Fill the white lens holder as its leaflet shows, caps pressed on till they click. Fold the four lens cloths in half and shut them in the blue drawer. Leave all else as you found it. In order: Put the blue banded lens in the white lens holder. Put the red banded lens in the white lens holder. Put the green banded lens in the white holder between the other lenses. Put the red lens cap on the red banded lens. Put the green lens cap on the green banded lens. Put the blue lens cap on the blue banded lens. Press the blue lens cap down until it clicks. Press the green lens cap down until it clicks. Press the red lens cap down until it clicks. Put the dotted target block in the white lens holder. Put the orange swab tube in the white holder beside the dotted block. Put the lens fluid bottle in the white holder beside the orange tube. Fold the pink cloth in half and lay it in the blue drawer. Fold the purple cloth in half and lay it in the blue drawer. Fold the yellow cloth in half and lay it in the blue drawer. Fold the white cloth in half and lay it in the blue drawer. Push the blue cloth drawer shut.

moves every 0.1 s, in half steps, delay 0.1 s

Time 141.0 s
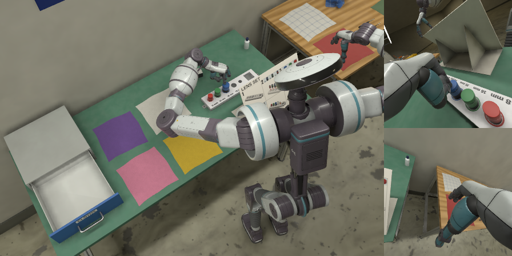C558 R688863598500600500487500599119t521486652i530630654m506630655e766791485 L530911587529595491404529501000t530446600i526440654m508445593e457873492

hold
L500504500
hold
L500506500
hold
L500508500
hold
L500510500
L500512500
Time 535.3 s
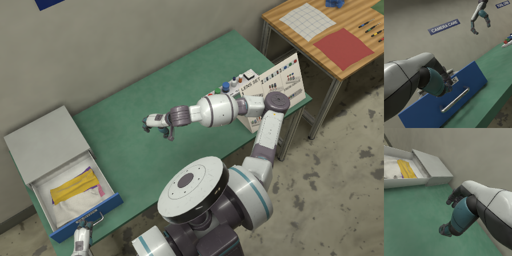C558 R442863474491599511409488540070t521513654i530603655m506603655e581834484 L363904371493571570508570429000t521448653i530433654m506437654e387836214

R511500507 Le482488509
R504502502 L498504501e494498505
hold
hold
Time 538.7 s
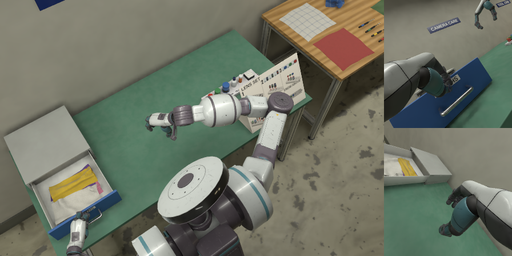C558 R445863475492599512410488541070t521513654i530603655m506603655e584833482 L355906382493571571507571430000t521449653i530434654m506438654e368829228

L478500530e457474545
L478500533e458476547
L476502534e458480550
L475502536e462484549
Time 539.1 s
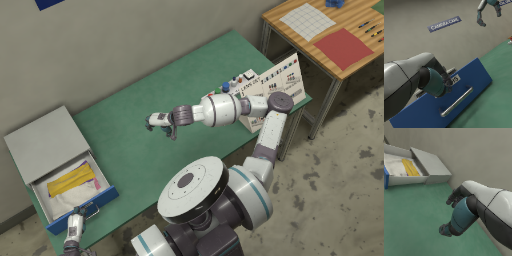C558 R444863475492599512410488541070t521513654i530603655m506603655e584832482 L351906388493570571507571430000t521449653i530434654m506438653e359824237

L475502539
L473498540
L475502539
L476500537
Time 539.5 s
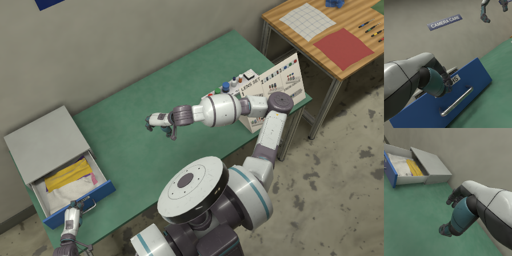C558 R444864475492599512410488541070t521513654i530603655m506603655e584833482 L346906395493571571507571430000t521449653i530434654m506438653e352821246

L475500536e479498538
L473500537e482502535
L473502537e484506534
L475502539e484508534
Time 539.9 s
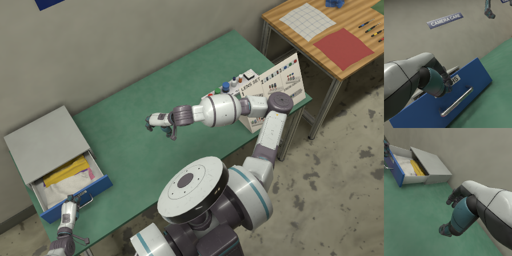C558 R445864475492599512410488541070t521513654i530603655m506603655e584833482 L341906403493571570507571430000t521449653i530434654m506438653e348821254

L475502536
L475502536
L473500537
L475500539
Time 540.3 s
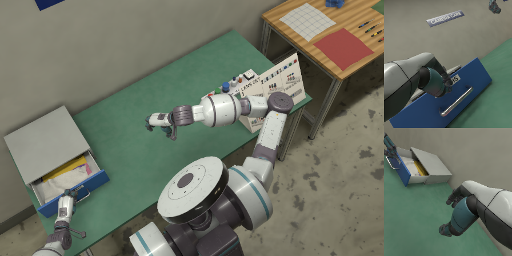C558 R445863475492599512410488541070t521513654i530603655m506603655e584833482 L336906410493571570507571430000t521449653i530434654m506438654e344822260

L475500539
L475502536
L475502536
L476502534
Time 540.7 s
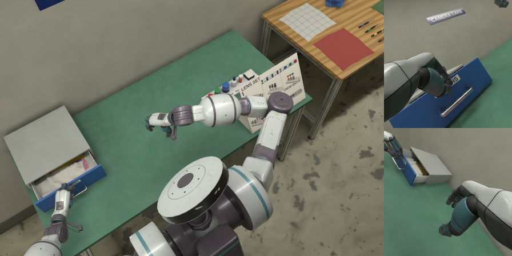C558 R445863475492599512410488541070t521513654i530603655m506603655e584833482 L331906418493571571507571430000t521449653i530434654m506438654e341823267

L476502534
L477502532
L480502529
L481502528
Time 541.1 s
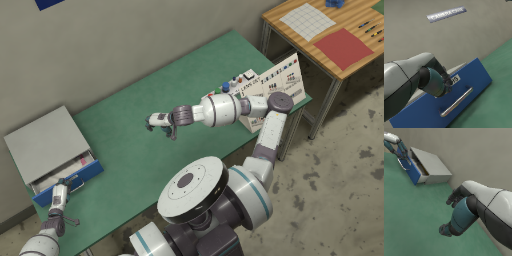C558 R445863475492599512410488541070t521513654i530603655m506603655e584833482 L326906424493571571507571430000t521449653i530434654m506438654e339824274

L483502524
L485500523
L487500518
L489502514e494492521
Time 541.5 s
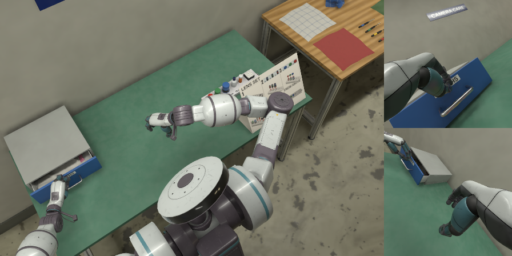C558 R445863475492599512410488541070t521513654i530603655m506603655e584833482 L323906429493571570507571430000t521449653i530434654m506438653e337824279

L492502509e495494517
L493500508e498498510
hold
hold
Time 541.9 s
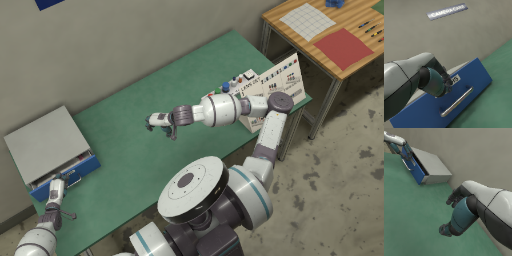C558 R445863475492599512410488541070t521513654i530603655m506603655e584833482 L321906431493571571507571430000t521449653i530434654m506437654e337823281

hold
L500502503
L497502505
L495502509
L493502511
L493502511
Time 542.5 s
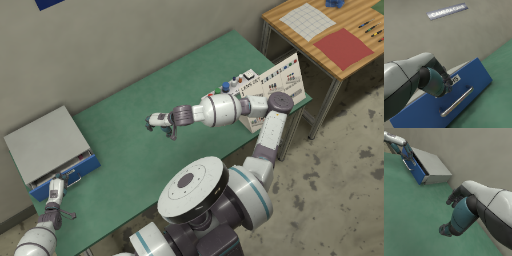C558 R445863475492599512410488541070t521513654i530603655m506603655e584833482 L321906431493570571507571430000t521449653i530434654m506438654e336824282

L493502511
L493502511
L493502511
L495502509
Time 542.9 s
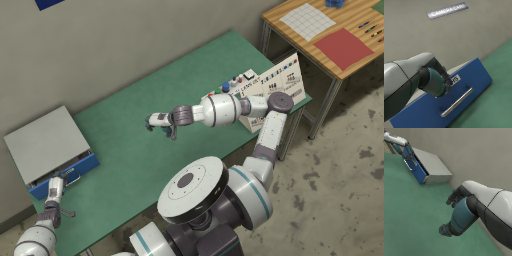C558 R445863475492599512410488541070t521513654i530603655m506603655e584833482 L320906433493570571507571430000t521449653i530434654m506438654e336824284

L495502509
L495502509
L493502511
L493502511
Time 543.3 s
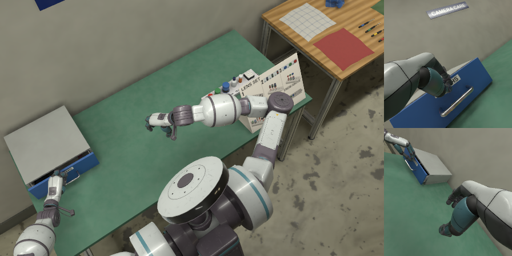C558 R444863475492599512410488541070t521513654i530603655m506603655e584833482 L319906435493570571507571430000t521449653i530434654m506438654e336824286

L493502511
L495502509
L495502509
L495502509
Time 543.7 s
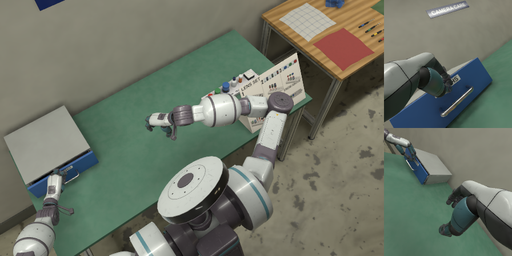C558 R445863475492599512410488541070t521513654i530603655m506603655e584833482 L317906437493570571507571430000t521449653i530434654m506438654e335824287

L493502511
L493502511
L493502511
L495502509
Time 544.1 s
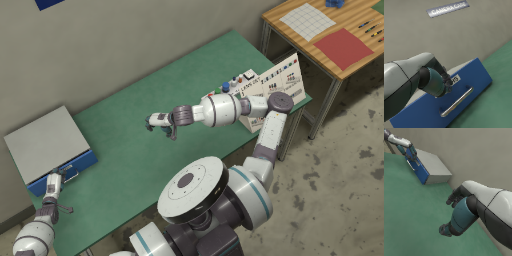C558 R445863475492599512410488541070t521513654i530603655m506603655e584833482 L316906438493570571507571430000t521449653i530434654m506438654e335824289

L495502509
L495502509
L493502511
L493502511
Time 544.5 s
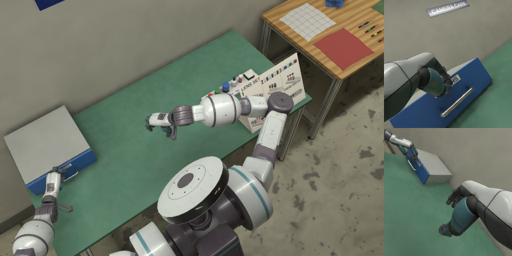C558 R445863475492599512410488541070t521513654i530603655m506603655e584833482 L315906440493570571507571430000t521449653i530434654m506438654e335825291

L493502511
L500502500
Lt501497499
hold
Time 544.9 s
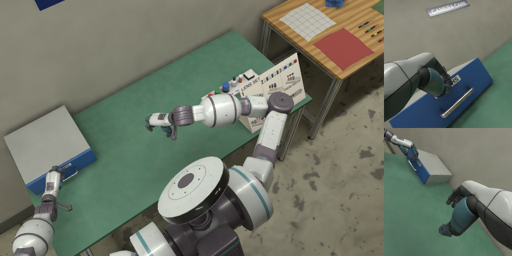C558 R445863475492599512410488541070t521513654i530603655m506603655e584833482 L315905440493570571507571430000t521449653i530434654m506438653e334825291

hold
hold
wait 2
Le502512496
Le504522489
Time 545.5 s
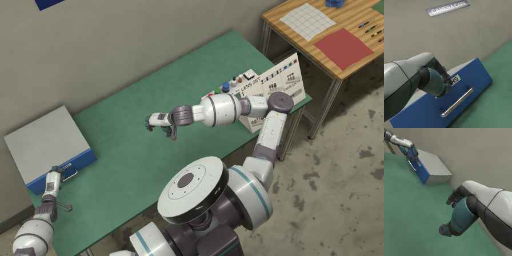C558 R445863475492599512410488541070t521513654i530603655m506603655e584833482 L315905440493570571507571430000t521449653i530434654m506438653e334825291

Le506528485
Le506528485
Le505528491
Le507526487
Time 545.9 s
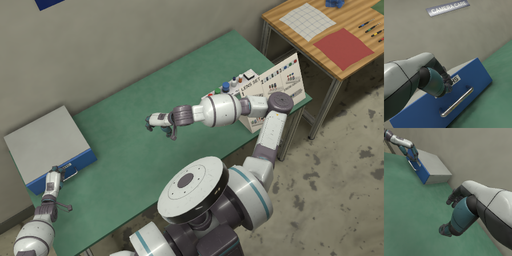C558 R445863475492599512410488541070t521513654i530603655m506603655e584833482 L315905440493571570507571430000t521449653i530434654m506437654e336830288

Le507526489
Le507526489
Le507526489
Le507526492
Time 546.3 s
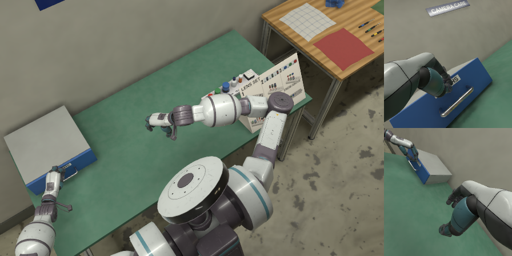C558 R445864475492599512410488541070t521513654i530603655m506603655e584833482 L315905440493571570507571430000t521448653i530434654m506437654e337835285

Le507524492
Le508526491
Le508524494
Le508524494
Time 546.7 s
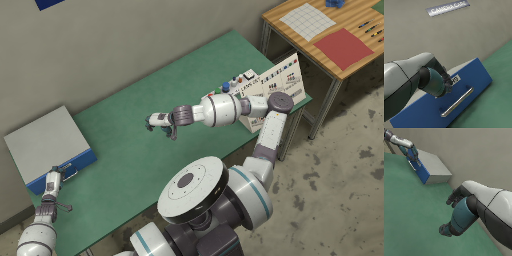C558 R445863475492599512410488541070t521513654i530603655m506603655e584833482 L315905440493571570507571430000t521448653i530434654m506437654e339840283

L497502503e508522494
Le508524494
Le506522495
L498504501e506522495
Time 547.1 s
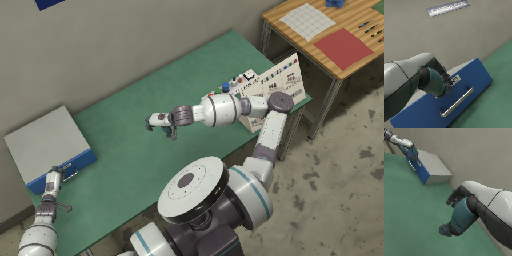C558 R445863475492599512410488541070t521513654i530603655m506603655e584833482 L315905440493571570506571430000t521449653i530434654m506438653e340845282

Le507522497
hold
Le507518497
hold
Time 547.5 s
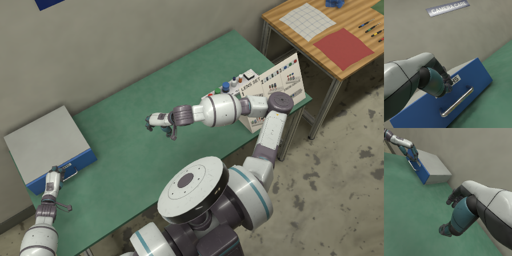C558 R445863475492599512410488541070t521513654i530603655m506603655e584833482 L315905440493571571506571430000t521448653i530434654m506437654e342849280

Le507522497
hold
Le507520497
hold
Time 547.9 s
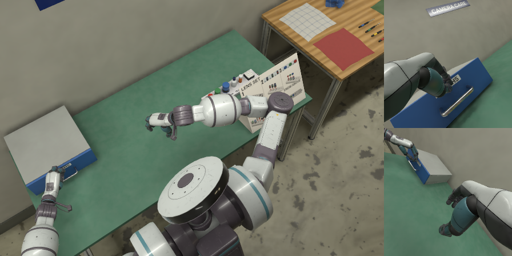C558 R445864475492599512410488541070t521513654i530603655m506603655e584833482 L315906440493571570506571430000t521448653i530434654m506437654e343853279

Le507516499
hold
L498502501e507516499
Le506516501
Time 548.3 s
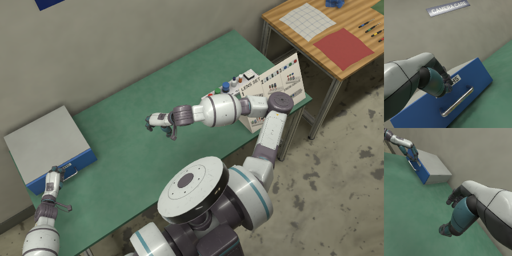C558 R445863475492599512410488541070t521513654i530603655m506603655e584833482 L315906440493571570506571430000t521448653i530434654m506437654e344856279

hold
L498502504
Le506516501
hold
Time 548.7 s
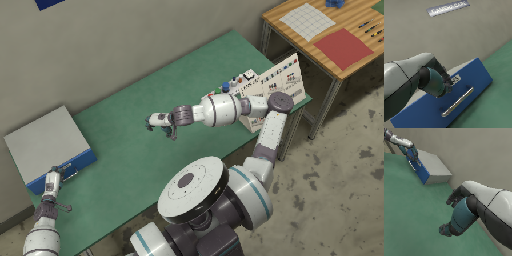C558 R445863475492599512410488541070t521513654i530603655m506603655e584833482 L315906440493571570506571430000t521448653i530434654m506438654e345858278

hold
Le506512501
hold
hold
